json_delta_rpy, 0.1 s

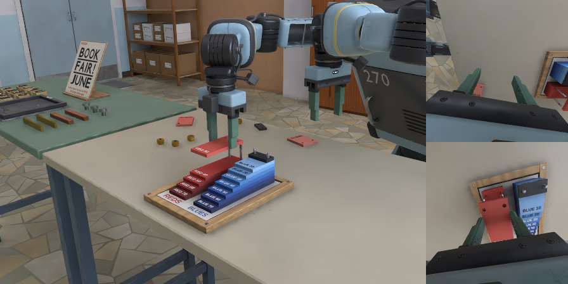R 614 -2 107, 0 -2 -100, -34 94 -2, 55. L 335 19 134, -1 0 -100, 99 11 -1, 69. Base. Camera 994 852 434, -36 -87 -33, -92 40 -5

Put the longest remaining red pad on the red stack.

{"right": {"position": {"x": -3.6, "y": -1.2, "z": -0.1}, "grip": 0.36}}
